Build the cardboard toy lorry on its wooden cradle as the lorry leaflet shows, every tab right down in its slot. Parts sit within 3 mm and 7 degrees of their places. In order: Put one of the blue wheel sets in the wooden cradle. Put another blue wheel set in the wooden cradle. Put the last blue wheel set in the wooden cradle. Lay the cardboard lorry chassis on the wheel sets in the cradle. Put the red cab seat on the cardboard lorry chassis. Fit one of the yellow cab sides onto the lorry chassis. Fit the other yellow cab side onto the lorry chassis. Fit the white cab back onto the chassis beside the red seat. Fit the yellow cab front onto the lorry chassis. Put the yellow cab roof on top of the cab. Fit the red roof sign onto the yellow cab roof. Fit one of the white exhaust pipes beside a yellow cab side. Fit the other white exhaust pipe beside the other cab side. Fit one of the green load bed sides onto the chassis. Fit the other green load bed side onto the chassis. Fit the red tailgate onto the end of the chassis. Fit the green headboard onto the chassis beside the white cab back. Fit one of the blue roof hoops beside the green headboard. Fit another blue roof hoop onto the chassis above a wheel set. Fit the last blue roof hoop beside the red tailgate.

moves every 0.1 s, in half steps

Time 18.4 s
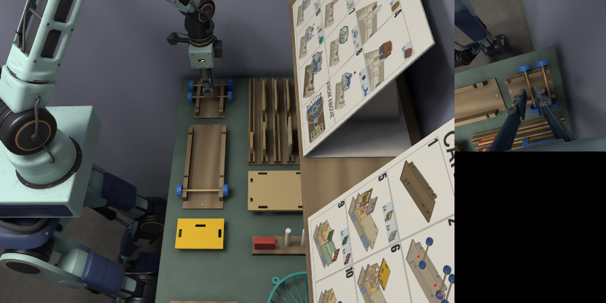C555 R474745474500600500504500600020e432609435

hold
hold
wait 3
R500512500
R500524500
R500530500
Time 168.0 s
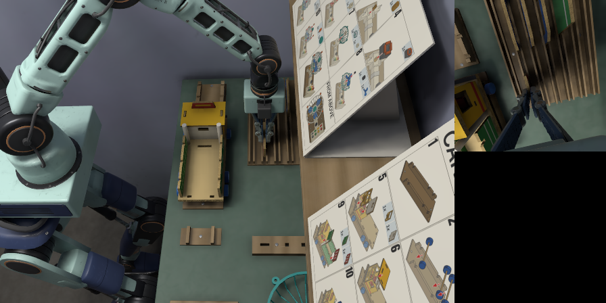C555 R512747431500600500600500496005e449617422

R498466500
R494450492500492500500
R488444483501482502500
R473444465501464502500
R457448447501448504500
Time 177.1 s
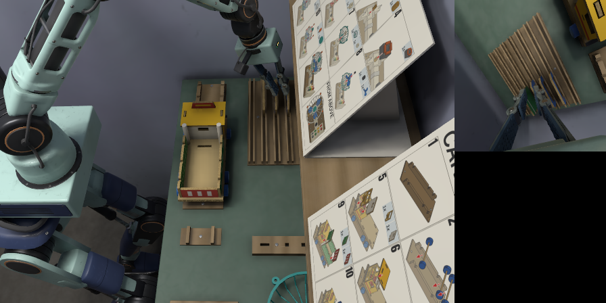C555 R525730460535594498409534523019e443609419

R566510579485460486500
R550518551490474489500
R533524526495486495500
R519520506499494496500
R510512502499496498500
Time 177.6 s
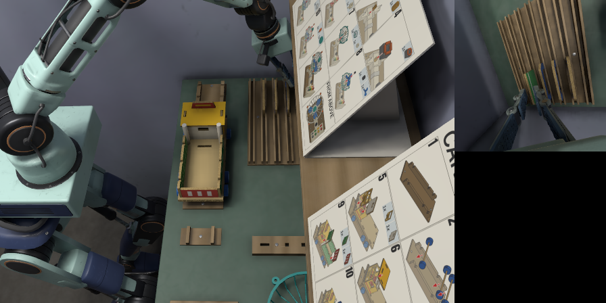C555 R535735470540592499409540504019e450620427

R504504501
hold
hold
hold
hold
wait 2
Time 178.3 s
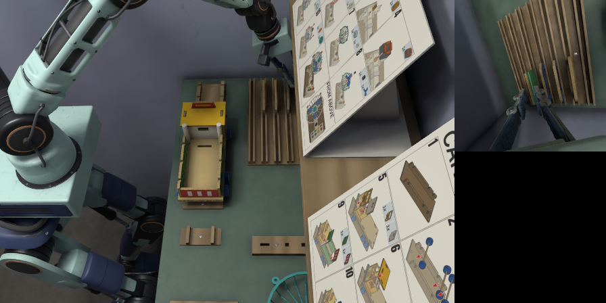C555 R535735470540591498409540504019e450620427

R504510499502500499500
R509520498
R511524498
R512522501
R508522500
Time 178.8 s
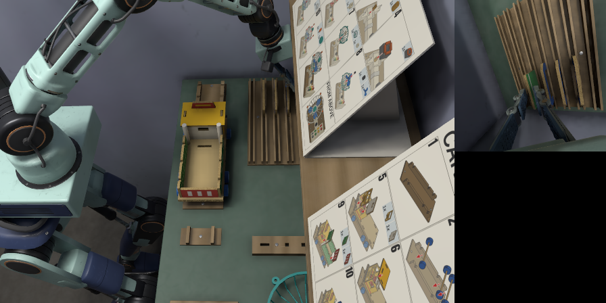C555 R538741469541591499409541504019e452623428

R506516499
R504508501
hold
hold
R500500500500500500488
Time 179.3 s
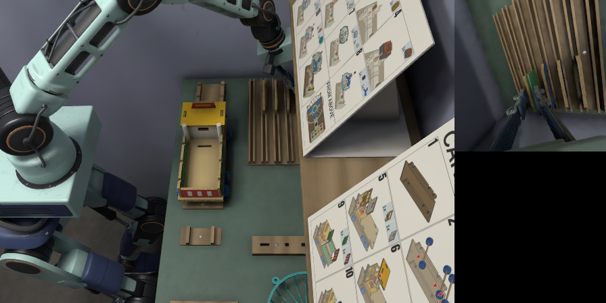C555 R539742469541591499409541504019e454625428

hold
hold
hold
hold
hold
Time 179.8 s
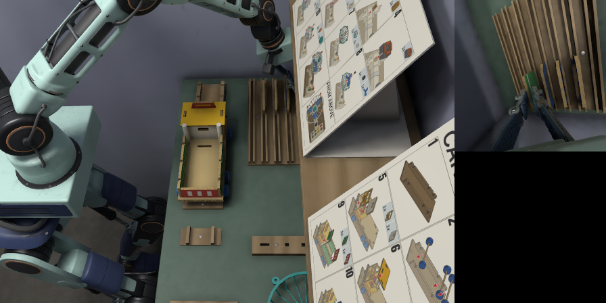C555 R538742469540591499409540504011e454625428

R498496500
R494492501
R494490501
R498490500
R498492500500500498496
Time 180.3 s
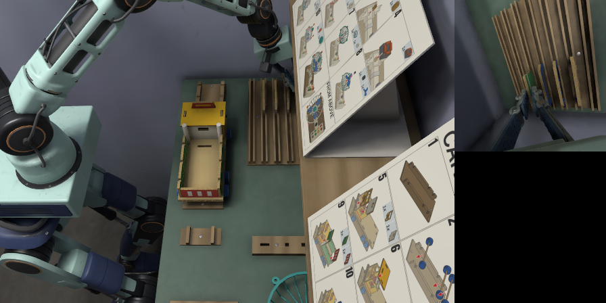C555 R536741469540592499409540504009e452623428

R498492500
R496494501
R494496501
R490498500
R484496500
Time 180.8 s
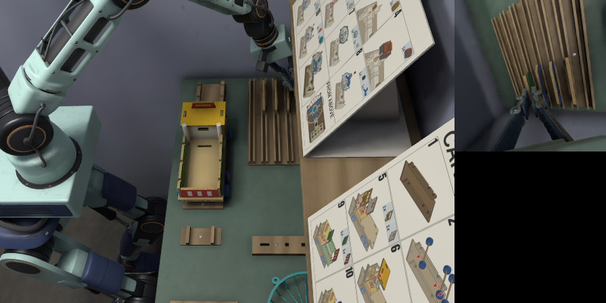C555 R534740470541591500409541504006e451621428

R486486499
R490472498500504500500
R485458484504512501500
R479446468510522502500
R468444443515536506500
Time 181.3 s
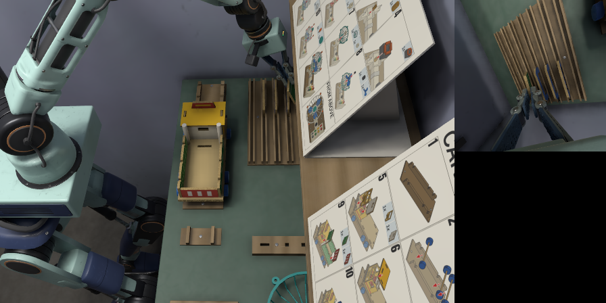C555 R529729465540592499410540517005e445614425

R458450426519548508500
R441460419520556511500
R425470417522560511500
R420476418522560513500
R420478420522562513500
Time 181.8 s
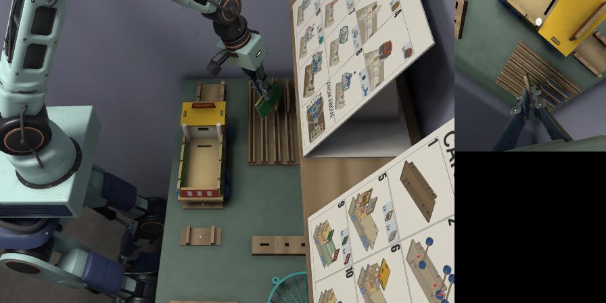C555 R511720443531595500430523567005e431599412

R420478418519562515500
R418480413515560516500
R417484415513558515500
R419490426513554513500
R418494446511548513500
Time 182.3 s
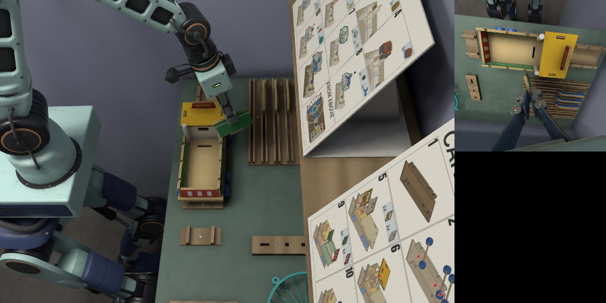C555 R489715422520598501474505596005e413590401

R419496467511542513500
R423502496510538511500
R427508514510534511500
R451516517506522508500
R475524511505512505500
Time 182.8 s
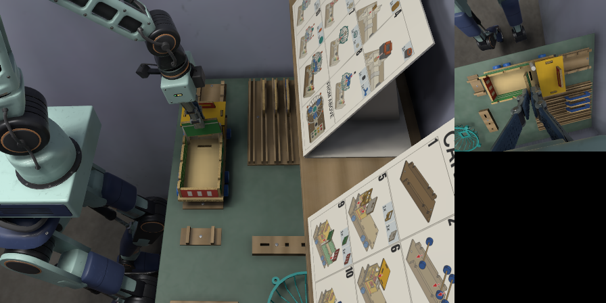C555 R472717422514599504502495600005e402587398

R490520506
R493512503501502502500
R498504501
hold
hold
hold
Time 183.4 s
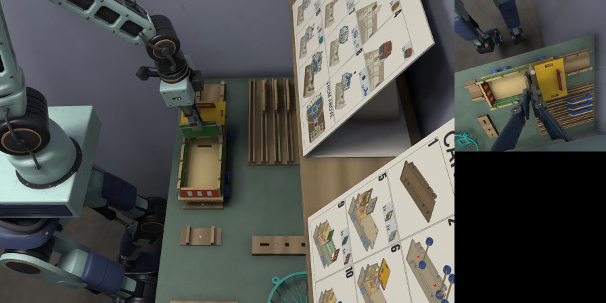C555 R471720423513599505504494600005e404588399

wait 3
R500502502
R499506504
R501510504498500500500
R501512504
R499510504
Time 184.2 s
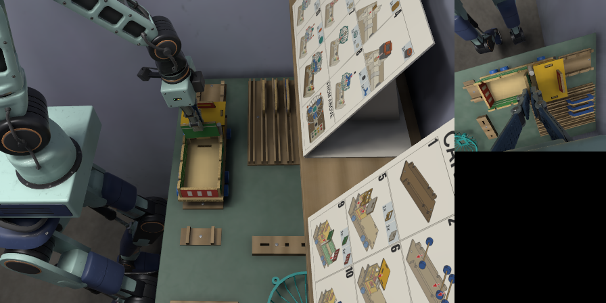C555 R471722424513599504504495600005e405588399

R495508503
R495508503
R498510501
R500510500
R500508500
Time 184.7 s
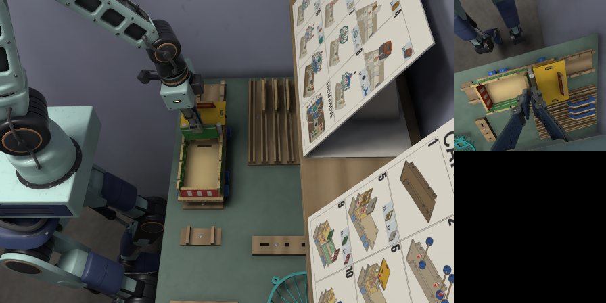C555 R470724424513599504504495600005e407588400

R502506500500500502500
R502504500499500504500
R504502501501500504500
R502502499501500504500
R502502499499500504500
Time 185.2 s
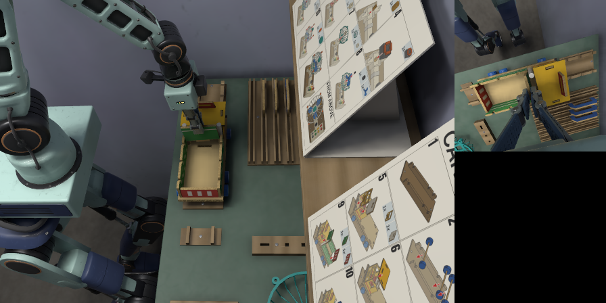C555 R471725424509599504504495600005e410589401

R502504500499500504500
R502504500501500504500
R504502499501500504500
R504502499499500504500
R502504500499500504500
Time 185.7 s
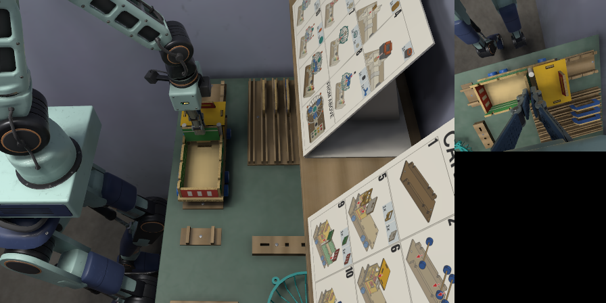C555 R472726424506600504504496600005e413590401

R502504500501500504500
hold
R502502500499500504500
R502504500499500504500
R504506499
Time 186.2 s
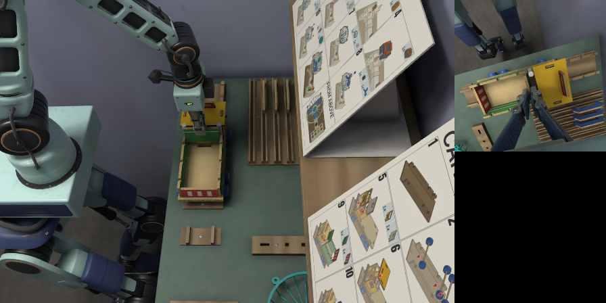C555 R472727424502600504504496600005e416591402

R502506499501500502500
R500508500
R500510500
R500512500
R500512500
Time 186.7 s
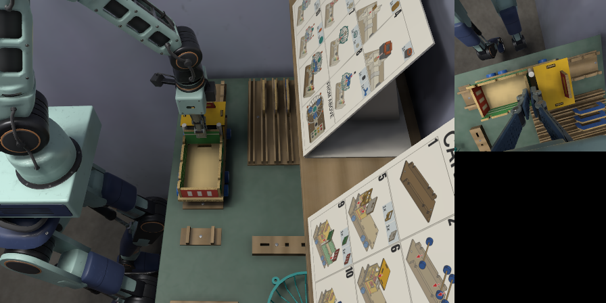C555 R472729424501600505504495600005e418592402

R500512500
R500510500
R500510500
R500510500
R500510500
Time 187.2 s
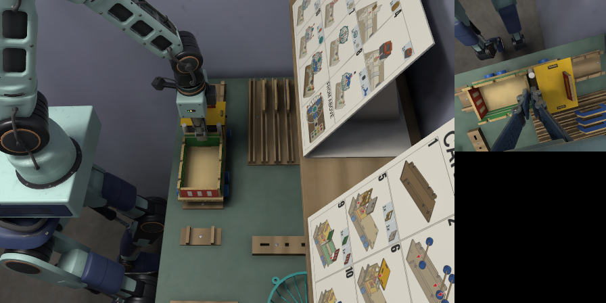C555 R472732424501600505504495600005e421593403

R500510500
R500508500
R500500500
hold
hold
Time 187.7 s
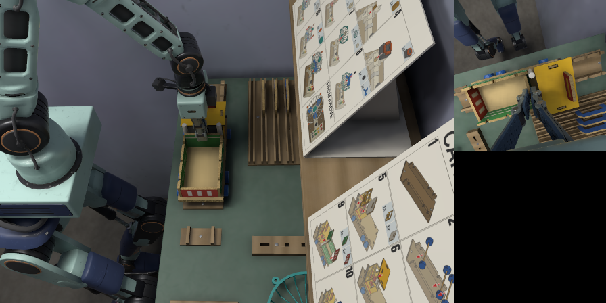C555 R472733424501600505504495600005e421593403

hold
hold
hold
R500500500500500500505
hold
hold
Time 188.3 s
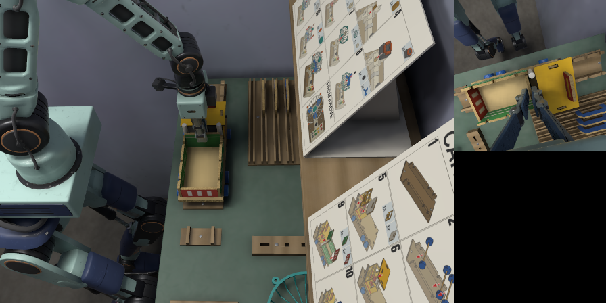C555 R472733424501600505504495600011e421593403

hold
hold
hold
R500486500
R499472498498498500500
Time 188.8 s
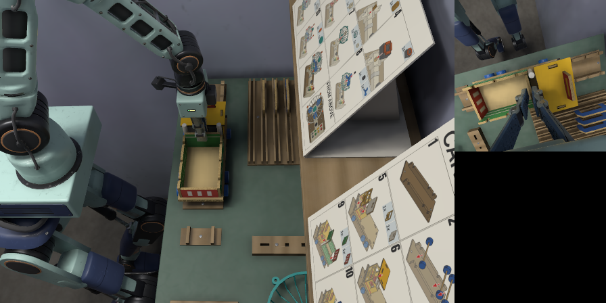C555 R472731424501600505504495600011e420593403

R499462498
R502462500500496502500
R511468507500490502500
R516472512500486500500
R523478518499480498500
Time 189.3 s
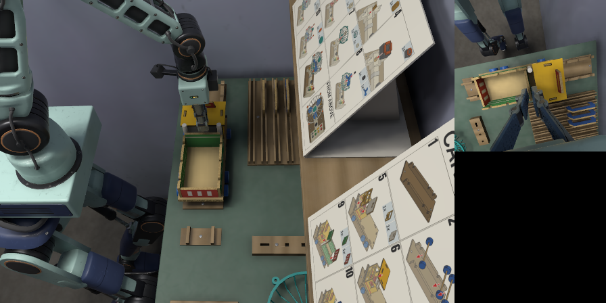C555 R475722426501600504495496600011e415590401

R530482523498472500503
R540488532498464500500
R547492536498458500504
R552500543500452498500
R556510550500448498500
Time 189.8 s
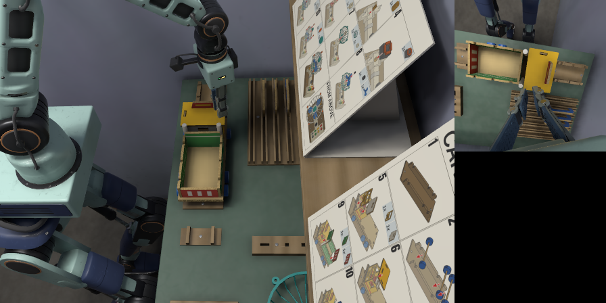C555 R487720435501600503458498591015e423594404

R560518561499442498500
R558522567499436498504
R555528572499436498500
R553530572499436498500
R552532576500436498500
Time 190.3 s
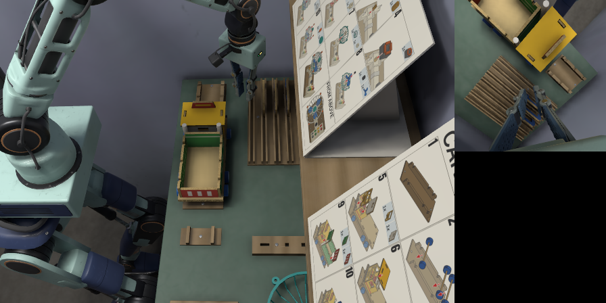C555 R502727454500600501414499551019e441605411

R549534573500438498500
R545532564500444498500
R538530556500452498500
R529526542500464498500
R520526529500476498500
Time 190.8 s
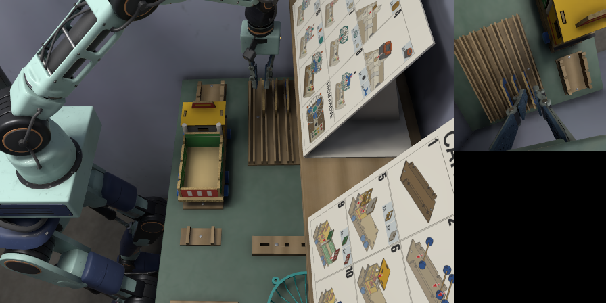C555 R512735469500600500400500509019e454620418

R512524517500486498500
R506524508500492498500
R501516504
R500510500
R500504500500500500500
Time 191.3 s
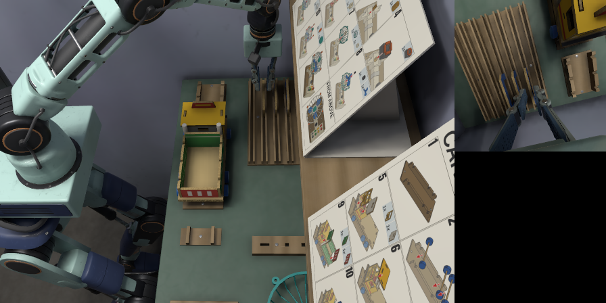C555 R513740470500600500400500504019e456624420

hold
hold
hold
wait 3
R500516500
R500532500
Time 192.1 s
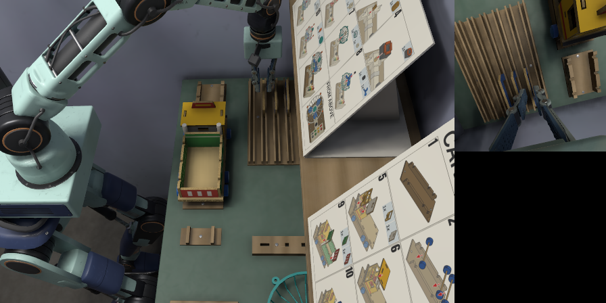C555 R513742470500600500400500504019e457625421

R500538500
R500530500502500500500
R499516498
hold
hold
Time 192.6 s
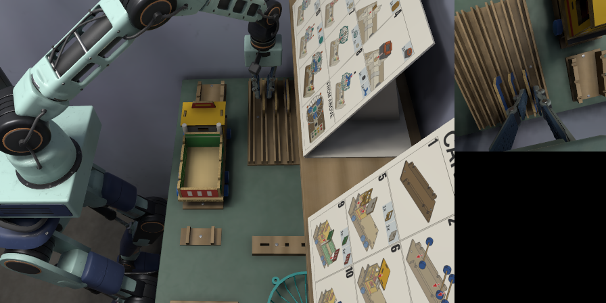C555 R513747470500600501400500504019e459628421

R500500502500500500481
hold
hold
hold
hold
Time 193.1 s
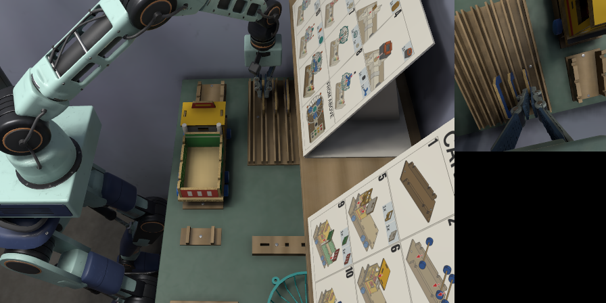C555 R513747470500600501400500504005e459628421

hold
R502484500
R500466500
R496448491500508500500
R487436478498520500500
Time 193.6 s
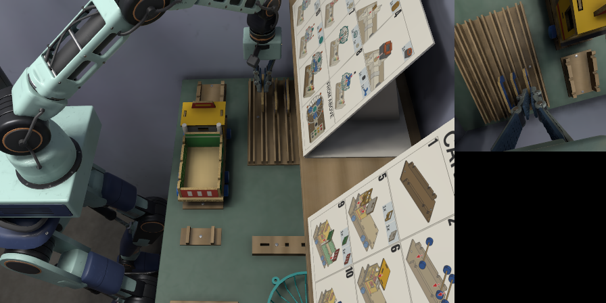C555 R513739469500600501400500508005e457624420

R474426453498538501500
R461422431498554501500
R453422419498564501500
R450426416495568503500
R443438417495570503500
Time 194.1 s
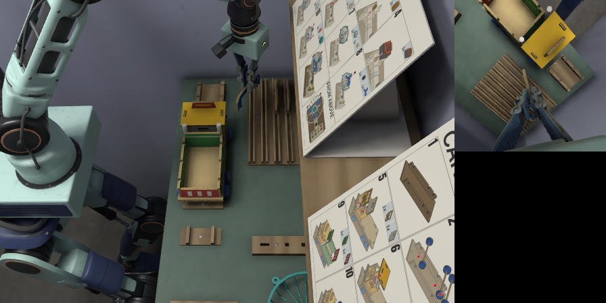C555 R501718450500600499419501559005e440605411

R439450416498570501500
R436464413498568500500
R432476410498570500500
R432492414500568500500
R436506423500562500500
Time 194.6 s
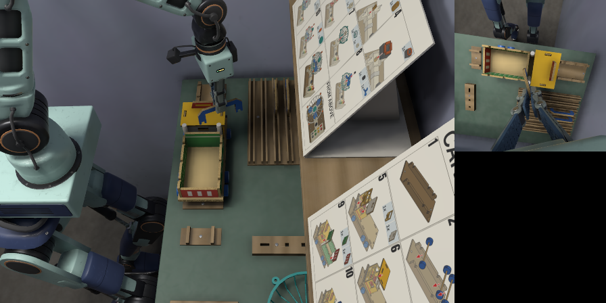C555 R483712427501600499470501595005e418592402

R436524440502558500500
R443538462502548500500
R461546481500532502500
R481542494500518502500
R492530498
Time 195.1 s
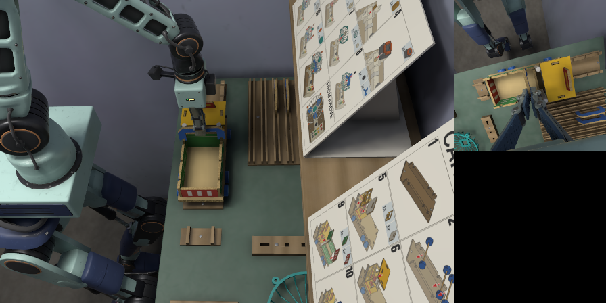C555 R473722420500600500503500600005e413590400

R496516499500504500500
R498506500
hold
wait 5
R500504500
R500508500502500499500
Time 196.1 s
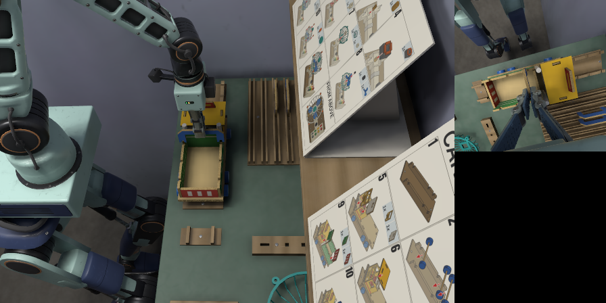C555 R472723420500600500504500600005e414590401

R500510500
R498510500
R500512500
R500512500
R500510500
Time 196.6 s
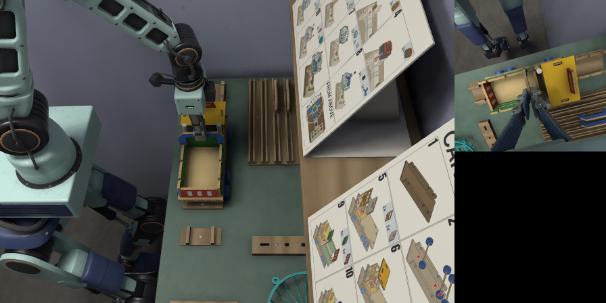C555 R472726420501600501504499600005e416591401

R500510500
R500510500
R500510500
R500508500
R500508500
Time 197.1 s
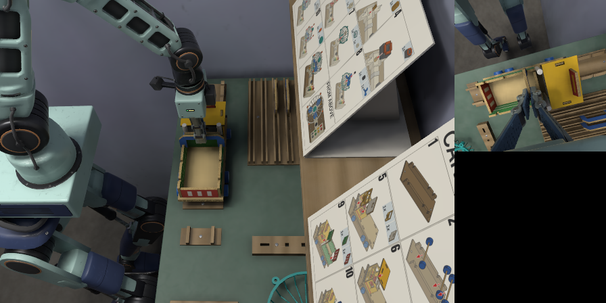C555 R472729420501600501504499600005e418592401

hold
R500504500
hold
hold
hold
